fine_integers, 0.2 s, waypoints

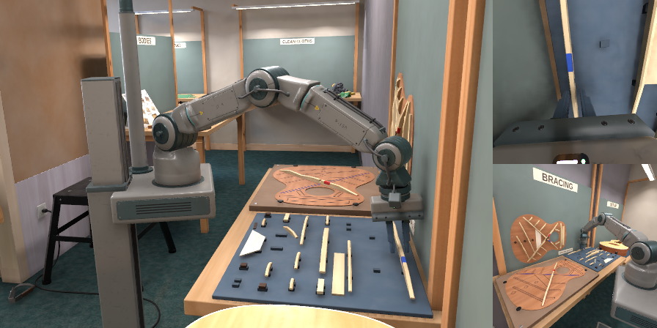R 582 -466 34, 11 -3 -99, -94 32 -12, 20. Base. Camera 134 -1399 482, 10 97 -24, 99 -11 -3
58225,-46626,3372,-17876,24924,-1419,1977,0,0,0

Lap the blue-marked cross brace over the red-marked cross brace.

58267,-46623,3442,-17915,25006,-1245,0,5,0,11
